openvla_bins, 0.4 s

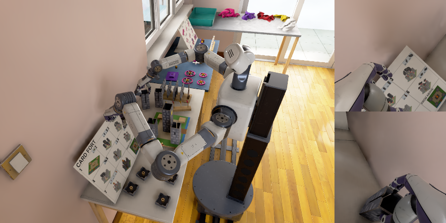R -166 -130 1583, 2 76 65, -96 19 -19, 49, tips 15 14 124, 24 78 125, 6 78 125, -10 40 59, -21 40 53. L -252 55 1111, 2 76 65, 83 35 -43, 74, tips 15 -3 124, 24 -91 126, 7 -91 125, -10 -40 66, -21 -39 59. Base. Camera 1060, -2 -76 -65

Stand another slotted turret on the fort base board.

140 114 96 127 107 110 93 128 128 128 128 128 128 128 128 128 128 129 127 128 129 127 128 128 128 128 128 128 196 128 128 128 128 128 128 128 128 128 128 128 128 128 128 128 128 128 128
